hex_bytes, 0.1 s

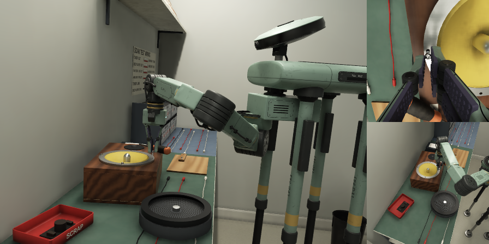R -97 286 1162, 1 100 -1, -100 1 8, 7. Base. Camera 462, 1 15 99, 100 -7 0

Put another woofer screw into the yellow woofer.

7FC7FF83A800800800F4B800800800
